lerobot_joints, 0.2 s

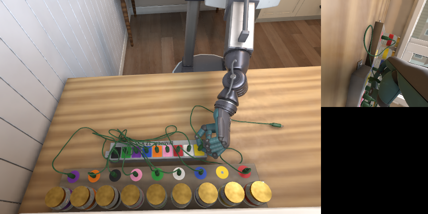R joints 5 74 165 -67 -17 -1, 846 -152 51, 42 -79 -46, 88 47 0, 0, tips 16 36 105, 19 56 103, 7 32 70, -8 29 64, -17 31 56. Torso joints 609. Base. Camera 1053 -217 582, -55 -11 -83, -12 99 -5
{"j1.pos": 5.0, "j2.pos": 74.4, "j3.pos": 165.4, "j4.pos": -66.9, "j5.pos": -17.0, "j6.pos": -0.5, "grip.pos": 0, "thumb_x.pos": 15.6, "thumb_y.pos": 36.5, "thumb_z.pos": 105.1, "index_x.pos": 19.2, "index_y.pos": 56.0, "index_z.pos": 103.5, "middle_x.pos": 7.0, "middle_y.pos": 32.5, "middle_z.pos": 69.6, "ring_x.pos": -7.7, "ring_y.pos": 28.5, "ring_z.pos": 64.0, "little_x.pos": -16.8, "little_y.pos": 31.0, "little_z.pos": 56.4, "t1.pos": 608.9, "forward.pos": 0.0, "left.pos": 0.0, "turn_left.pos": 0.0}

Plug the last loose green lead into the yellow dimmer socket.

{"j1.pos": 5.2, "j2.pos": 73.8, "j3.pos": 169.6, "j4.pos": -68.4, "j5.pos": -16.7, "j6.pos": 1.1, "grip.pos": 0, "thumb_x.pos": 23.2, "thumb_y.pos": 64.2, "thumb_z.pos": 81.2, "index_x.pos": 26.2, "index_y.pos": 31.8, "index_z.pos": 79.0, "middle_x.pos": 7.0, "middle_y.pos": 32.7, "middle_z.pos": 69.3, "ring_x.pos": -8.2, "ring_y.pos": 28.8, "ring_z.pos": 62.7, "little_x.pos": -16.7, "little_y.pos": 31.1, "little_z.pos": 57.6, "t1.pos": 608.2, "forward.pos": 0.0, "left.pos": 0.0, "turn_left.pos": 0.0}
